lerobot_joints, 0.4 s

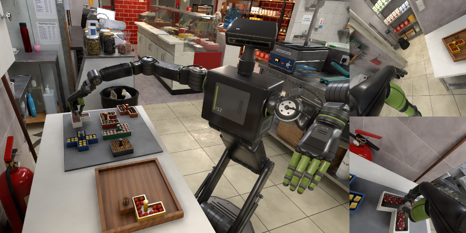R joints 93 83 -103 67 75 -48 33, 460 -690 89, 0 0 -100, 77 -64 0, 6, tips 15 35 124, 24 55 126, 6 57 125, -9 40 60, -21 39 54. L joints 31 85 13 128 90 -98 37, 344 360 305, 0 0 -100, -100 0 0, 96, tips 15 12 123, 21 -106 124, 4 -106 125, -13 -107 122, -28 -104 102. Torso joints 394. Base. Camera 909 440 684, -65 -60 -46, -70 71 7
{"right_j1.pos": 92.6, "right_j2.pos": 83.2, "right_j3.pos": -102.6, "right_j4.pos": 67.3, "right_j5.pos": 74.7, "right_j6.pos": -47.8, "right_j7.pos": 32.6, "right_grip.pos": 6, "right_thumb_x.pos": 15.1, "right_thumb_y.pos": 35.3, "right_thumb_z.pos": 124.5, "right_index_x.pos": 23.8, "right_index_y.pos": 55.3, "right_index_z.pos": 125.8, "right_middle_x.pos": 6.2, "right_middle_y.pos": 56.8, "right_middle_z.pos": 125.4, "right_ring_x.pos": -9.5, "right_ring_y.pos": 40.0, "right_ring_z.pos": 60.3, "right_little_x.pos": -20.9, "right_little_y.pos": 39.4, "right_little_z.pos": 54.5, "left_j1.pos": 30.8, "left_j2.pos": 84.7, "left_j3.pos": 12.6, "left_j4.pos": 127.9, "left_j5.pos": 89.8, "left_j6.pos": -98.3, "left_j7.pos": 37.0, "left_grip.pos": 100, "left_thumb_x.pos": 15.0, "left_thumb_y.pos": 12.0, "left_thumb_z.pos": 123.1, "left_index_x.pos": 21.1, "left_index_y.pos": -105.6, "left_index_z.pos": 124.2, "left_middle_x.pos": 4.0, "left_middle_y.pos": -106.2, "left_middle_z.pos": 125.3, "left_ring_x.pos": -12.6, "left_ring_y.pos": -106.9, "left_ring_z.pos": 121.5, "left_little_x.pos": -28.2, "left_little_y.pos": -104.4, "left_little_z.pos": 102.2, "t1.pos": 393.5, "forward.pos": 0.0, "left.pos": 0.0, "turn_left.pos": 0.0}

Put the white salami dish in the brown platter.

{"right_j1.pos": 96.8, "right_j2.pos": 83.9, "right_j3.pos": -98.2, "right_j4.pos": 68.1, "right_j5.pos": 73.5, "right_j6.pos": -55.7, "right_j7.pos": 29.8, "right_grip.pos": 0, "right_thumb_x.pos": 16.1, "right_thumb_y.pos": 47.3, "right_thumb_z.pos": 120.5, "right_index_x.pos": 22.2, "right_index_y.pos": 48.3, "right_index_z.pos": 122.8, "right_middle_x.pos": 6.1, "right_middle_y.pos": 51.0, "right_middle_z.pos": 122.3, "right_ring_x.pos": -9.4, "right_ring_y.pos": 40.9, "right_ring_z.pos": 57.3, "right_little_x.pos": -20.9, "right_little_y.pos": 40.4, "right_little_z.pos": 52.5, "left_j1.pos": 30.8, "left_j2.pos": 84.6, "left_j3.pos": 12.7, "left_j4.pos": 127.9, "left_j5.pos": 89.8, "left_j6.pos": -98.4, "left_j7.pos": 37.0, "left_grip.pos": 100, "left_thumb_x.pos": 15.0, "left_thumb_y.pos": 12.0, "left_thumb_z.pos": 123.1, "left_index_x.pos": 21.1, "left_index_y.pos": -105.6, "left_index_z.pos": 124.2, "left_middle_x.pos": 4.0, "left_middle_y.pos": -106.2, "left_middle_z.pos": 125.3, "left_ring_x.pos": -12.6, "left_ring_y.pos": -106.9, "left_ring_z.pos": 121.5, "left_little_x.pos": -28.2, "left_little_y.pos": -104.3, "left_little_z.pos": 102.2, "t1.pos": 393.6, "forward.pos": -0.1, "left.pos": 0.1, "turn_left.pos": 0.0}
